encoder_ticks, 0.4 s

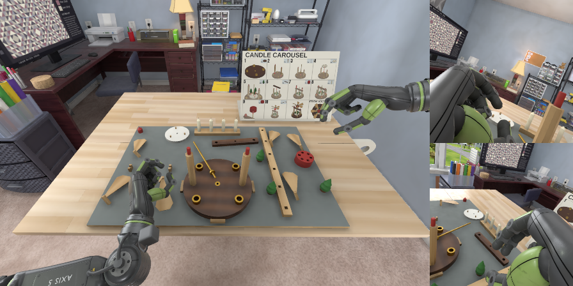R joints 68 74 -48 93 -50 65 159, 471 -285 239, -3 55 -84, 72 59 37, 27, tips 15 26 124, 24 68 125, 7 68 126, -10 40 66, -22 39 59. L joints 24 49 -71 138 -59 -78 144, 426 126 121, 84 -51 -21, -54 -68 -50, 7, tips 18 -31 107, 18 -63 108, 6 -44 74, -10 -40 66, -22 -40 59. Torso joints 426. Base. Head 0 42. Camera 105 -1 502, 74 0 -67, 0 -100 0
2819,2885,1501,3107,1480,2791,3855,27,15,26,124,24,68,125,7,68,126,-10,40,66,-22,39,59,2324,2607,1243,3618,1380,1159,3685,7,18,-31,107,18,-63,108,6,-44,74,-10,-40,66,-22,-40,59,426,0,0,2048,2049,2524

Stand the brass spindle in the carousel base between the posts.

2819,2885,1501,3107,1479,2791,3855,26,15,26,124,24,67,125,7,68,126,-10,40,65,-21,39,59,2410,2750,1259,3612,1505,1371,3664,7,18,-31,106,18,-63,108,6,-44,74,-10,-40,66,-21,-40,58,426,0,0,2048,2049,2524
